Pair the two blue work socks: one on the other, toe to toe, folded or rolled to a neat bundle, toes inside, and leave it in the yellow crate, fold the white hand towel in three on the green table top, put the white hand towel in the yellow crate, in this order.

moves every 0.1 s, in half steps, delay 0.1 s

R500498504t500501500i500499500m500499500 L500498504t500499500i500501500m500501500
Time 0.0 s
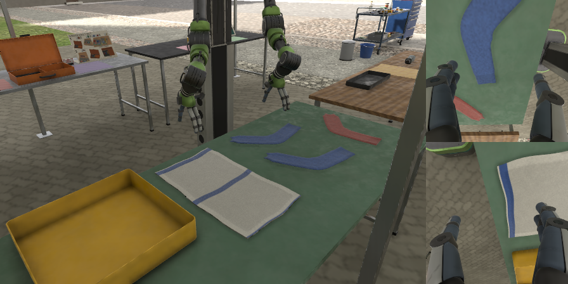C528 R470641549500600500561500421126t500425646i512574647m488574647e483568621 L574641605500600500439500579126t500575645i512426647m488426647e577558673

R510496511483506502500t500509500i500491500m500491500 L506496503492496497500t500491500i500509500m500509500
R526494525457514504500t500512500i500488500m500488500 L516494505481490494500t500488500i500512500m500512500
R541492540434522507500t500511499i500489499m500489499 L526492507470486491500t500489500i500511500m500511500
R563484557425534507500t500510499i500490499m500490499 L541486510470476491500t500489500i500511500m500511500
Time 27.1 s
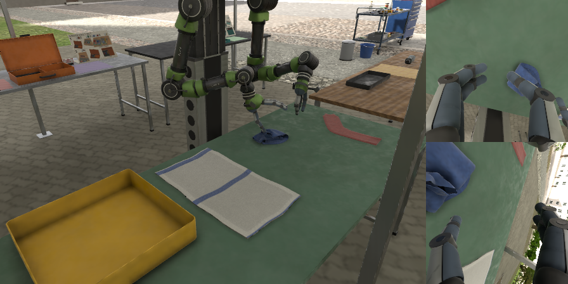C528 R566644567578561485562422504126t500427646i512572646m488572646e451614594 L602647596500600500449500414034t500526646i512475647m488475647e555619671

R506496546456404525500
R507498548457404529500
R507502548456402532500
R507508548455402535500
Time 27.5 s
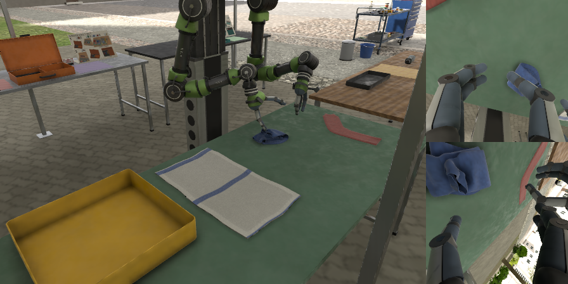C528 R567643575569572510555439556126t500427646i512572646m488572646e457616591 L602647596500600500449500414034t500526646i512475647m488475647e555619671

R509516547452400538500
R509528543451400541500
R509536538449400544500
R506544529451402548500
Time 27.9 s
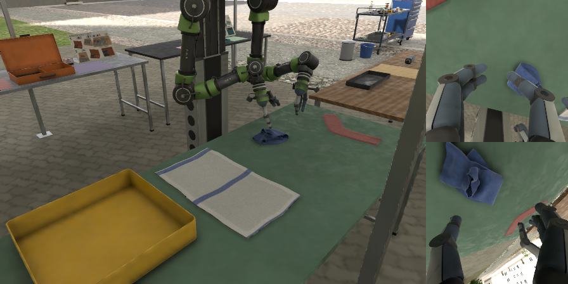C528 R568647583541589520521469593126t500427646i512572646m488572646e468618588 L602647596500600500449500414034t500526646i512475647m488475647e555619671

R506546520451406548500
R504542512457422543500
R502532508466440534500
R500520504479464520500
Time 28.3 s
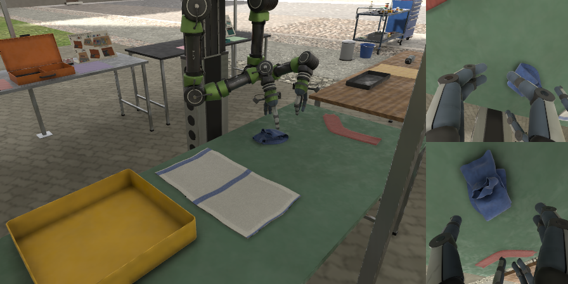C528 R568655586507600506474496597126t500427646i512572646m488572646e478619587 L602647596500600500449500414034t500526646i512475647m488475647e555619671

R499508503489482510500 L496498502
R498502501
hold
hold
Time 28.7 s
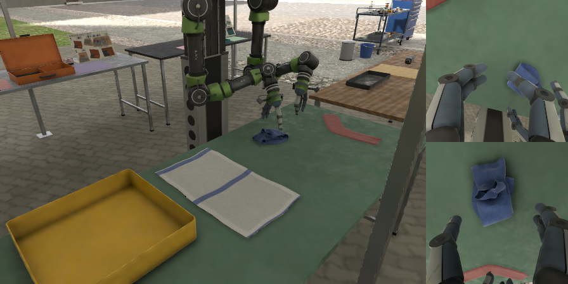C528 R568657586500600500463500593126t500427646i512572646m488572646e479619587 L602647597500600500449500414034t500526646i512475647m488475647e555619671

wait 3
R496500500
hold
hold
R498498501
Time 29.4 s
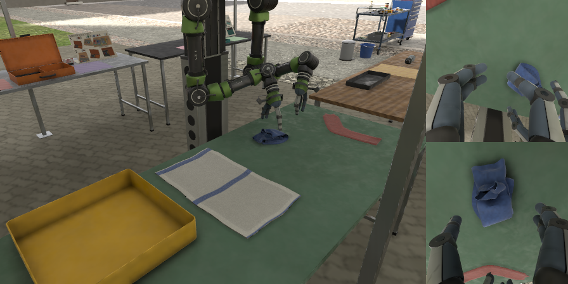C528 R568657586500600500463500593126t500427646i512572646m488572646e478619587 L602647597500600500449500414034t500526646i512475647m488475647e555619671

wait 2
R494524489
R491550478
R488572477
R492578484
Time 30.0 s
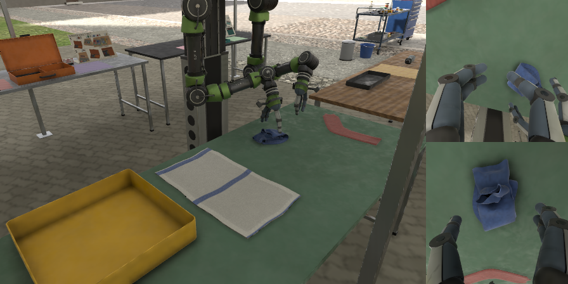C528 R567663583500600500463500593126t500427646i512572646m488572646e476619587 L602647597500600500449500414034t500526646i512475647m488475647e555619671

R494574492
R496564497
R498540501
R498520501
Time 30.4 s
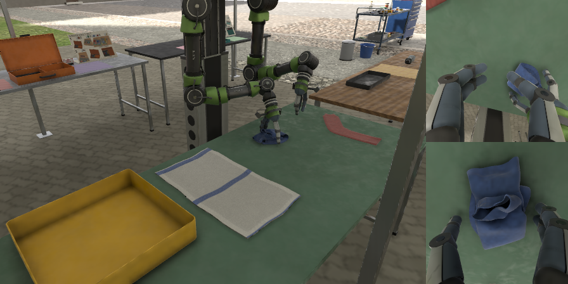C528 R567675582500600500463500593126t500427646i512572646m488572646e475619587 L602647597500600500449500414034t500526646i512475647m488475647e555619671

hold
Rt500503499i500495500m500495500
Rt500511499i500487500m500487500
Rt500511500i500488500m500488500
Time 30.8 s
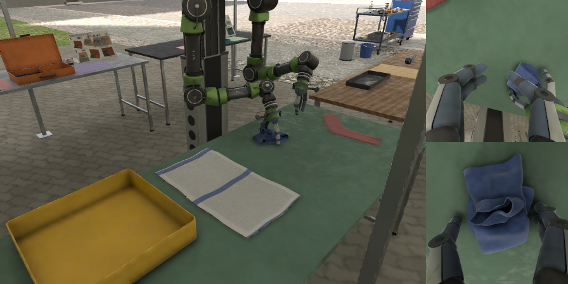C528 R567676582500600500463500593117t500431646i512566647m488566647e475619587 L602647597500600500449500414034t500526646i512475647m488475647e555619671

Rt500512500i500488500m500488500
Rt500512500i500488500m500488500
Rt500511500i500488500m500488500
Rt500511500i500495500m500495500
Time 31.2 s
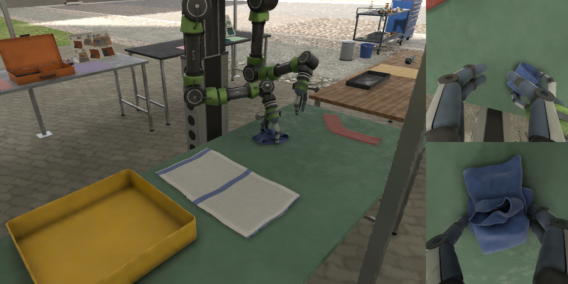C528 R567676582500600500463500593087t500447646i512551647m488551647e475619587 L602647597500600500449500414034t500526646i512475647m488475647e555619671

Rt500505500i500495500m500495500
Rt500499500i500499500m500499500
Rt500505500i500493500m500493500
Rt500513499i500489500m500489500
Rt500519498i500485499m500485499
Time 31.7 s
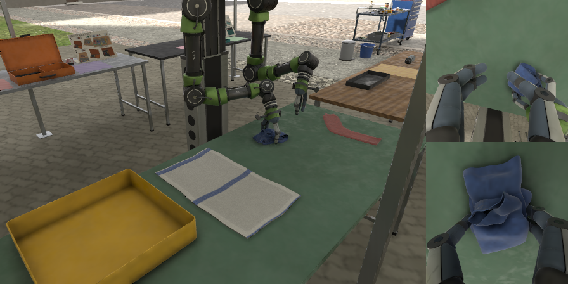C528 R567676582500600500463500593075t500453646i512545646m488546646e475619587 L602647597500600500449500414034t500526646i512475647m488475647e555619671

Rt500517498i500485499m500485499
Rt500516497i500485498m500485498
Rt500514497i500486498m500486498
Rt500513497i500487498m500487498
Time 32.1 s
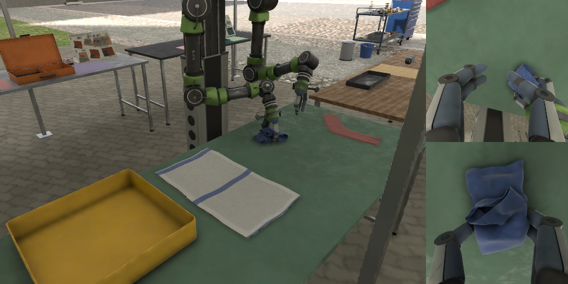C528 R567676582500600500463500593037t500474643i512528645m488528645e475619587 L602647597500600500449500414034t500526646i512475647m488475647e555619671

Rt500510498i500489498m500489498
Rt500508499i500490499m500491499
Rt500507499i500492499m500492499
Rt500507499i500492499m500493499
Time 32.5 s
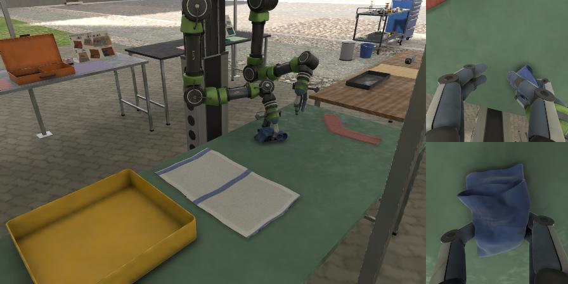C528 R567676582500600500463500593016t500484642i512517644m488517644e475619587 L602647597500600500449500414034t500526646i512475647m488475647e555619671

Rt500508498i500492498m500493499
R498484501i500492498m500493499
R498452501500502500500t500508498i500491498m500492498 L497498499500502500500
R484426486501506502500t500509498 L499498498
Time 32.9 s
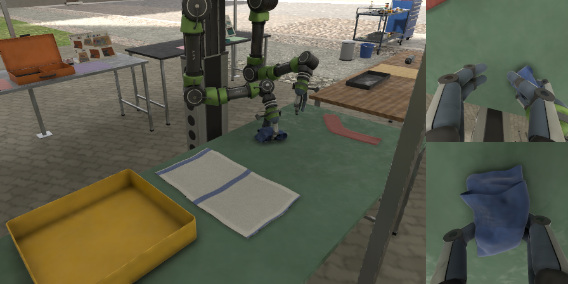C528 R566673582500600500464500593013t500485642i512516645m488515645e475619587 L602647597500600500449500414034t500526646i512475647m488475647e555619671

R455418451504514503500t500509497i500491497m500492497
R426432414504522503500t500510497i500490497m500491498 L500500500
R410450387504528503500
R411462371504530503500m500491497
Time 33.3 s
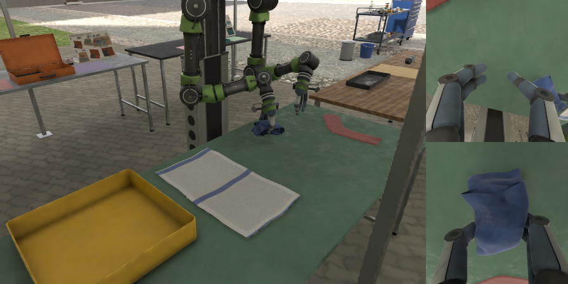C528 R557661570499600502474497596012t500486643i512515645m488515646e468618588 L602647596500600500448500415034t500526646i512475647m488475647e555619670

R417470361504532503500t500511496i500489497m500490497
R425472354504532503500
R428474352503530501500
R429474350503530501500t500511496i500489496m500489496
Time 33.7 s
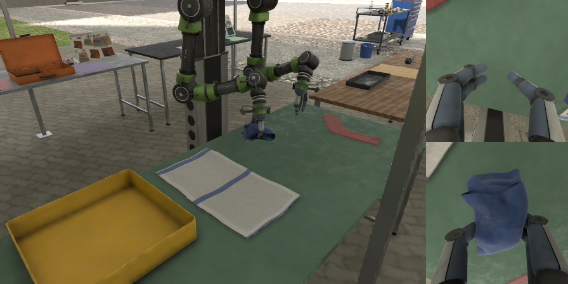C528 R544656547499600506491494599011t500486643i512514646m488514646e466618595 L602647596500600500448500415034t500526646i512475647m488475647e555619670

R427474351500528500500t500512496
R421476352500528500500
R414476355500528500500
R406476362498528501500t500512495i500488496
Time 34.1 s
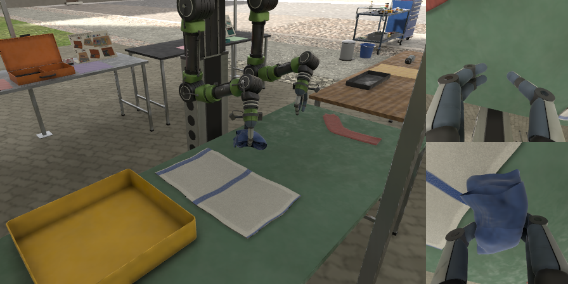C528 R531652522500600508508492599011t500486644i512514646m488514646e475619595 L602647596500600500448500415034t500526646i512475647m488475647e555619670

R398476368498526501500
R389478377498526501500
R380478384498526501500m500489496
R371478393498526501500
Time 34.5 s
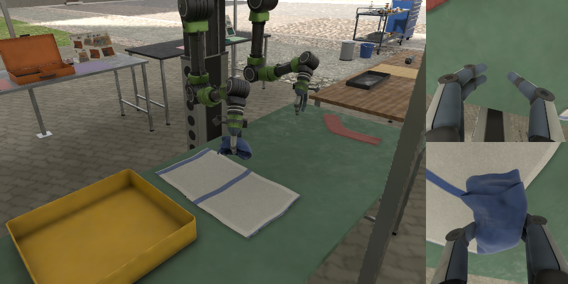C528 R513648500502600508523492597010t500486644i512514646m488514646e482619587 L602647596500600500448500415034t500526646i512475647m488475647e555619671

R364478402496524502500
R358478411496524500500
R352478419496524500500
R350478427496524502500
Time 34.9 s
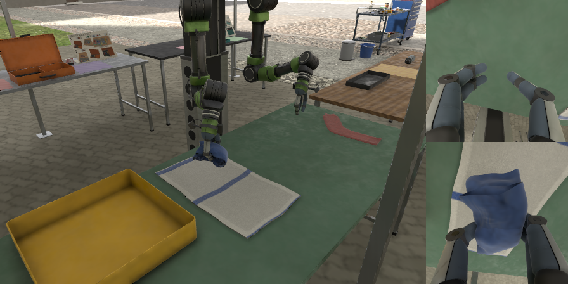C528 R490645485503600507536493593010t500486644i512514646m488514646e483619577 L602647596500600500448500415034t500526646i512475647m488475647e555619671

R346478433496522502500
R344478438496522502500
R343478444496522502500
R343478448497524504500
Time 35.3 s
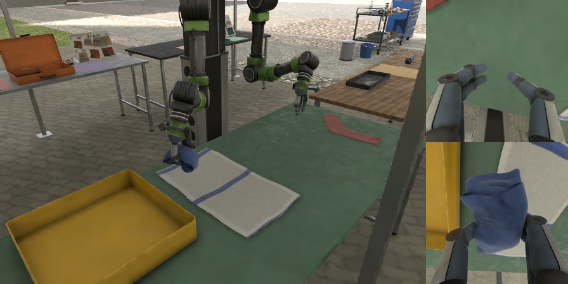C528 R464641474504600505548494588010t500486644i512513646m488513646e479617566 L602647596500600500448500415034t500526646i512475647m488475647e555619671

R342478451497524504500
R343478448496524505500
R344478446496524505500
R351480442496526505500
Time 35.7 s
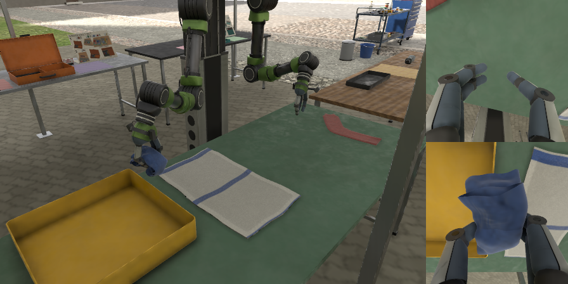C528 R437638465503600503560496580010t500486644i512513646m488513646e470612554 L602647596500600500448500415034t500526646i512475647m488475647e555619671

R362488441496524505500
R387504446496522505500
R420526458496518505500
R453534475497514504500
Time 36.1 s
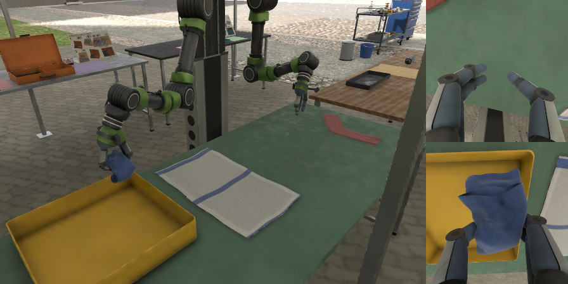C528 R416638455501600501570498572010t500486644i512513646m488513646e461606543 L602647596500600500448500415034t500526646i512475647m488475647e555619671

R480526488497508504500
hold
hold
hold
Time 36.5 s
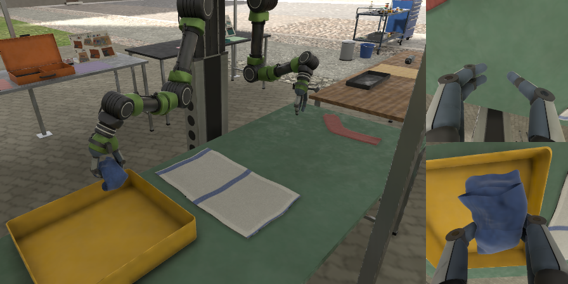C528 R413642453500600500572500569010t500486644i512513646m488513646e461605542 L602647596500600500448500415034t500526646i512475647m488475647e555619671

hold
hold
R502496504
L502500504
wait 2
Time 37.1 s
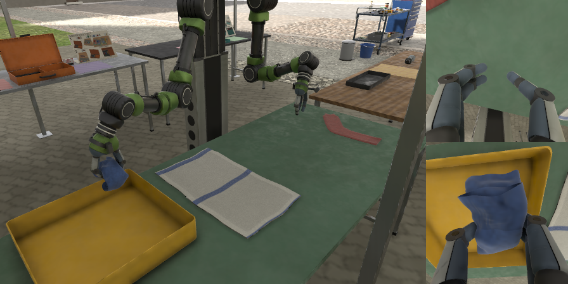C528 R414642453500600500572500570010t500486644i512513646m488513646e461605542 L602647596500600500448500415034t500526646i512475647m488475647e555619670

hold
R500526504
R500560504
R500598504500502500500
R501616502
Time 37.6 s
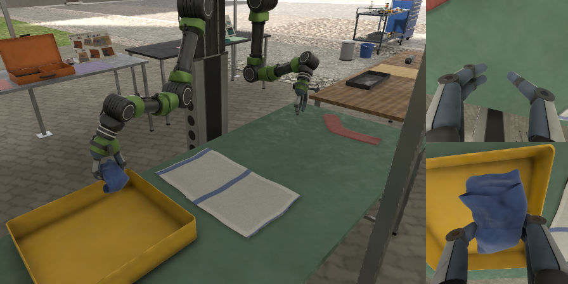C528 R414648453500600500572500570010t500486644i512513646m488513646e461606544 L602647596500600500448500415034t500526646i512475647m488475647e555619670

R501614502
R502600504
R500578504
R500558504i500490496
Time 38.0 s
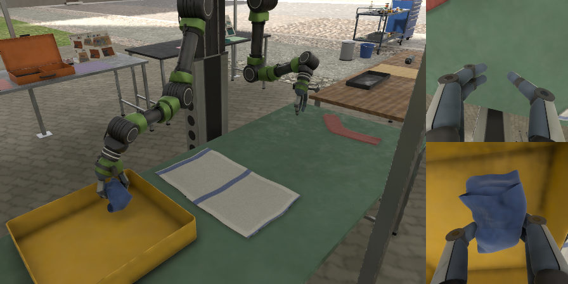C528 R414667453500600500572500569010t500486644i512513646m488513646e462606544 L602647596500600500448500415034t500526646i512475647m488475647e555619670

R499534503t500498501i500503501m500504501
Rt500470505i500530504m500530504
Rt500457504i500546501m500542503
Rt500455499m500537501
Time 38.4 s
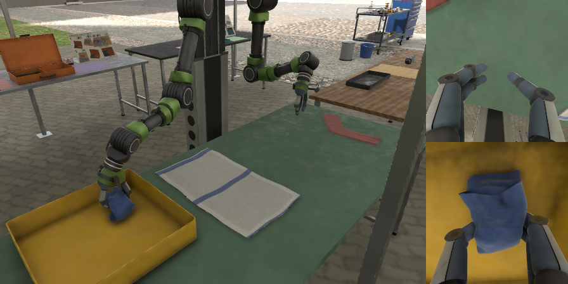C528 R414673453500600500572500569042t500470648i512529650m488529649e462606544 L602647596500600500448500415034t500526646i512475647m488475647e555619670

Rt500473496i500527496m500527496
Rt500488497i500512497
Rm500508498
hold
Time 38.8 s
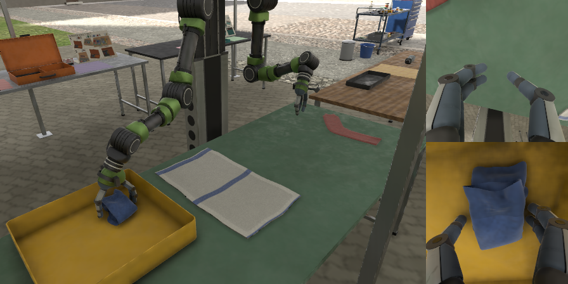C528 R414673453500600500572500569110t500435646i512563647m488562647e462606544 L602647596500600500448500415034t500526646i512475647m488475647e555619670

hold
R501466502 L490502507495520482500
R502430504500498500500t500504500i500495500m500496500 L481506515492542463500
R510388506500492500500t500512500i500488500m500488500 L468510521489566445500
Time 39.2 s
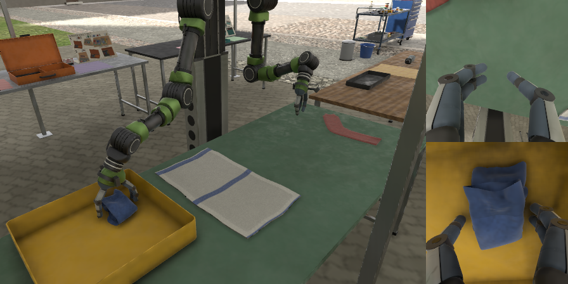C528 R414671453500600500572500569111t500435646i512563646m488564647e462606544 L602647596505600499443502418034t500526646i512475647m488475647e553619674

R523368513502486499500t500512500i500488500 L464512526489580436500
R560378525502478499500t500511500i500488500m500489500 L464512526489590431500
R598406537502474499500t500511500i500488500m500488500 L465514525490592433500
R632446547502472499500t500512500i500488500m500488500 L467514524491594435500
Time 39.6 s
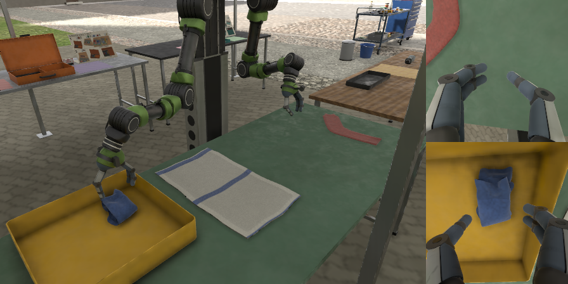C528 R419651455500600500566500575084t500449646i512549646m488551647e465609548 L597649600537591483417525450034t500526646i512475647m488475647e544614691

R650472546502472499500t500511500i500488500m500488500 L470514525495594437500
R657490547503474496500t500512500i500488500m500488500 L470514525497592441500
R658498545503476496500t500512500i500488500m500488500 L472512524497592443500
R656500545502478499500t500512500i500489500m500488500 L473512523499590446500
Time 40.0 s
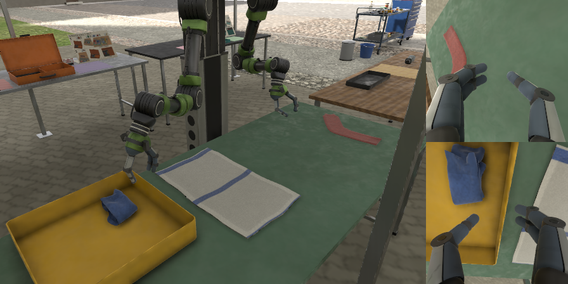C528 R444645463500600501553499585055t500463646i512535647m488536647e475614559 L592651603551574455417555496034t500526646i512475647m488475647e540606708

R657500547502478499500t500503500i500498500m500497500 L475512522500588448500
R656500550502478499500t500508498i500493499m500493499 L477512521504586451500
R655500553501478497500t500503500i500499500m500498500 L476512519505586453500
R652500559501478497500t500508498i500494499m500494499 L478512518507586453500
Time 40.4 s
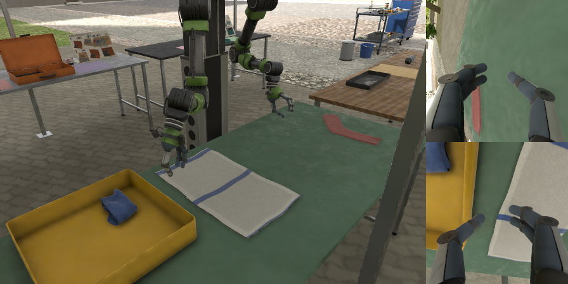C528 R471646470500600502542499591037t500473645i512527646m488527646e482617568 L588653606541559431445577533034t500526646i512475647m488475647e534600715

R648500565502478499500t500500501i500499500m500499500 L478512518508584455500
R645500572502476499500 L480510517509584457500
R641500581502476499500t500497501i500501501 L480510517511584456500
R634500590501474497500 L481508516511584456500
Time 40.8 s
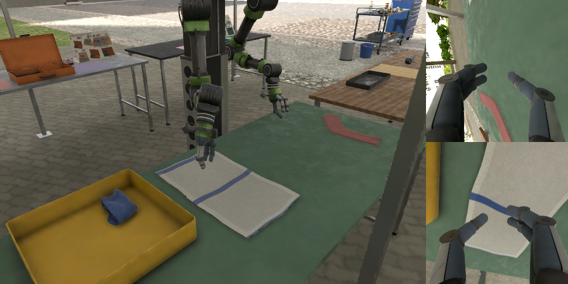C528 R496646481499600502529498596033t500474646i512525646m488525646e484619577 L584655608518555418489584554034t500526646i512475647m488475647e525598713

R627500601501474497500 L481508515514584457500
R613500615502472499500 L481508515516584456500
R597500628502470499500 L481508515517586455500
R575502641502468499500 L481508515519588454500
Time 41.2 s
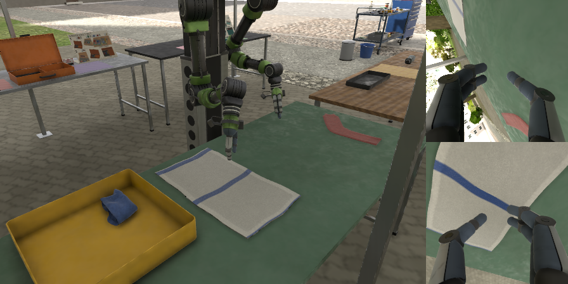C528 R518646498499600502514498599035t500473646i512525647m488525646e482619588 L580657610492560420537576554034t500526646i512475647m488475647e522598710

R551502651501466497500 L478506514522588455500
R520502656501464497500 L477506512523590452500
R492500659502462499500 L475506513524590451500
R464500656502460499500 L474508511526592450500
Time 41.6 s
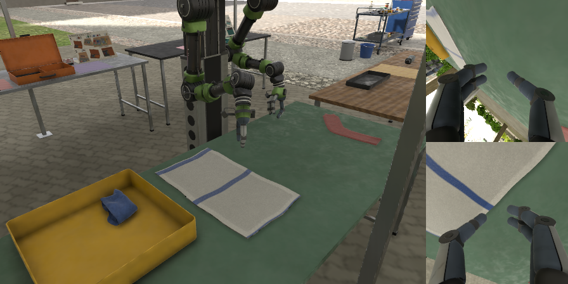C528 R526646524499600502494498600035t500473646i512525647m488525646e468617602 L576658613473574438578554530034t500526646i512475647m488475647e529600713

R446500652500458500500 L474508511528592450500
R435502648499456498500 L472508510531594446500
R436502646499454498500 L472508510532592445500
R459502629501456497500 L472506508530584449500
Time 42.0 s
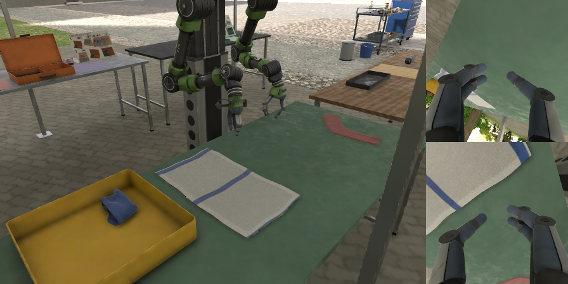C528 R518646550499600500470499595035t500473646i512525647m488525646e439605614 L571660616472591469596525488034t500526646i512475647m488475647e548602718

R485502611501460497500 L477506507528574454500
R511502591501466497500 L478506505526564459500
R527502574502472499500 L481506503524556463500
R528500555502480499500 L486506503519542472500
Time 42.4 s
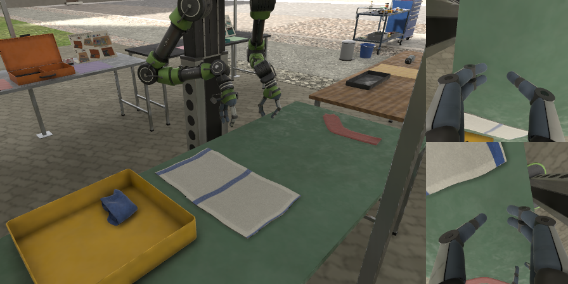C528 R515646569500600499449500586035t500473646i512525647m488525646e421597594 L567661618491599493586505449034t500526646i512475647m488475647e567604716

R521500532 L492504502510526484500
hold
L497500504
L499500503500500500500
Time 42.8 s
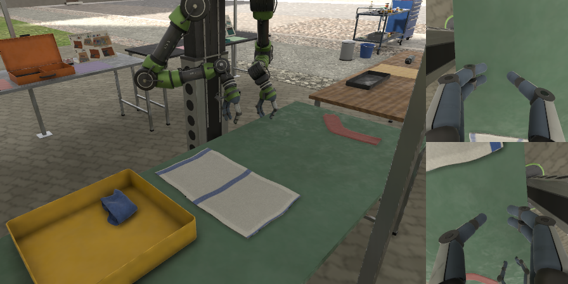C528 R518647574500600500443500582035t500473646i512525647m488525646e423599587 L566662618500600500578500437034t500526646i512475647m488475647e572605713

hold
L500500500
hold
R502500499
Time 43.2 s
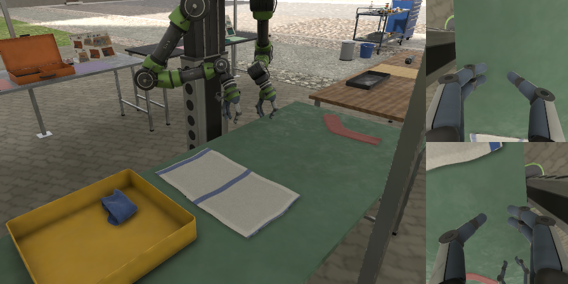C528 R518647574500600500443500582035t500473646i512525647m488525646e423599587 L566662618500600500578500437034t500526646i512475647m488475647e572605713

R501502497
hold
hold
hold
